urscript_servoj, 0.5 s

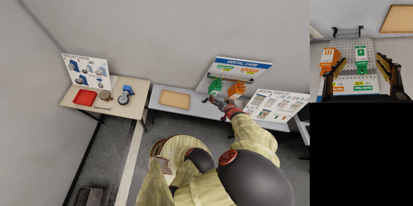R joints 39 -53 92 97 -91 -31 64, 494 -187 255, 79 3 -61, -3 100 0, 100. Torso joints 274. Base. Camera 32 204 943, 42 9 -90, 21 -98 0
servoj([0.6732, -0.9331, 1.5972, 1.6920, -1.5887, -0.5381, 1.1158])
rq_move(61)
set_torso([0.274])
set_base([0.000, 0.000, 0.0000])

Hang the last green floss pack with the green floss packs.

servoj([0.7417, -0.9641, 1.5388, 1.7936, -1.6305, -0.5847, 1.1031])
